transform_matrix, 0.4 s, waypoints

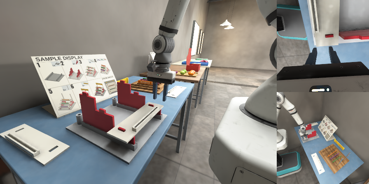R 423 -23 893, 0 1 -100, 98 17 0, 35. Base. Camera 145 442 1100, 62 -71 -32, -75 -66 1
matrix: -0.173 0.985 -0.003 0.423 0.985 0.173 0.010 -0.023 0.010 -0.002 -1.000 0.893; gripper: 0.035
base: 0.000 0.000 0.000

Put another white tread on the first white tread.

matrix: -0.155 0.988 -0.005 0.471 0.988 0.155 0.007 -0.176 0.008 -0.003 -1.000 0.879
